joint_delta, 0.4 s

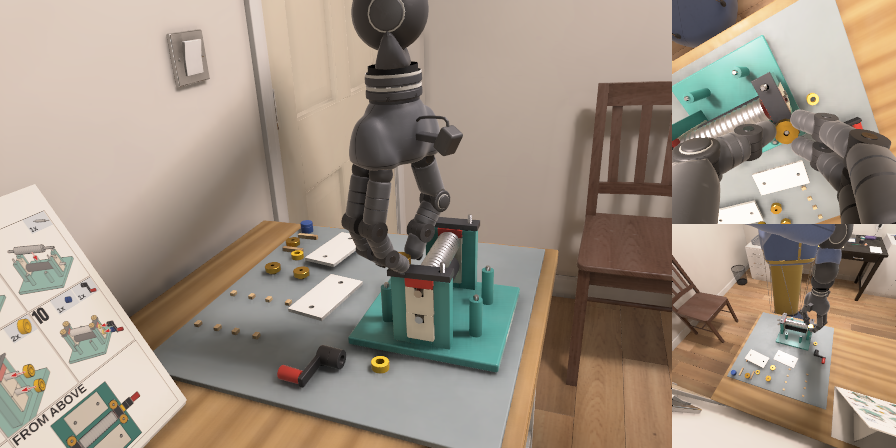R joints 104 18 -106 99 -76 11 134, 744 24 147, -1 1 -100, 79 61 0, 15, tips 0 -20 176, 15 16 177, -15 19 178. Torso joints 714. Camera 778 612 429, 7 -92 -38, -100 -4 -8

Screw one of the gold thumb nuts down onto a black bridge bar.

R483503522495478489737486t500511496i500495499m500488496 T501
